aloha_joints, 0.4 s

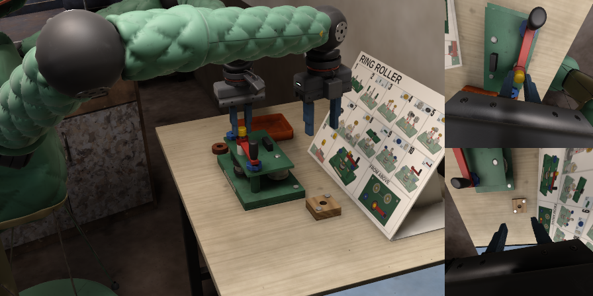R joints -28 126 28 101 120 -79 109, 724 -489 210, -1 1 -100, 99 12 -1, 50. L joints 107 0 -92 93 -74 87 1, 607 -303 149, 0 1 -100, -100 4 0, 21. Torso joints 456. Camera 254 -1399 700, 23 86 -46, 95 -30 -8
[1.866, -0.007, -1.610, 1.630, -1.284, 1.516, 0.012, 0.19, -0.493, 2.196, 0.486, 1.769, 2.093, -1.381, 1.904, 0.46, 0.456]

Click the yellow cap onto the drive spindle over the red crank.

[1.856, -0.008, -1.618, 1.634, -1.295, 1.505, 0.015, 0.00, -0.493, 2.196, 0.486, 1.769, 2.093, -1.381, 1.904, 0.46, 0.456]
